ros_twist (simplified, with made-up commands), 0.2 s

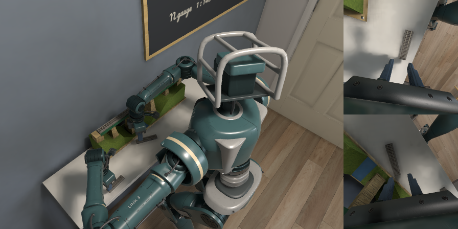R 367 122 78, 0 0 -100, -88 47 0, 37. L 292 383 57, 0 0 -100, -100 -6 0, 37. Base. Camera -199 566 1034, 42 -51 -75, -74 -67 3

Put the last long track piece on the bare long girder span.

right_twist: {linear: {x: 0.000, y: 0.000, z: 0.000}, angular: {x: 0.00, y: 0.00, z: 0.00}}
right_gripper: {position: 0.037}
left_twist: {linear: {x: 0.000, y: 0.000, z: 0.000}, angular: {x: 0.00, y: 0.00, z: 0.00}}
left_gripper: {position: 0.037}
cmd_vel: {linear: {x: -0.010, y: -0.068}, angular: {z: 0.00}}
